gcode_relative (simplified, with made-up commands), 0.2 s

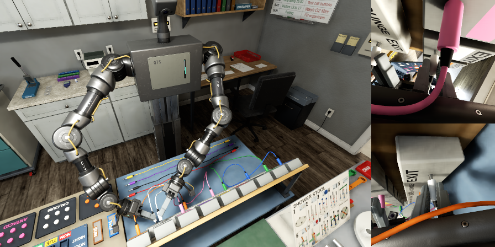R 583 -262 107, 40 74 -54, -37 -40 -84, 12. L 621 -220 202, 62 -73 -30, 43 -1 90, 13. Base. Camera 953 -230 944, -72 27 -64, 36 93 -1

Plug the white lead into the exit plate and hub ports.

T1 G91 G1 X11.6 Y0.9 Z-5.2 A0.0 B0.0 C0.0 S0.3
T2 G91 G1 X13.8 Y0.5 Z-6.2 A0.0 B0.0 C0.0 S0.3
M100 (base) -0.3 0.0 0.0
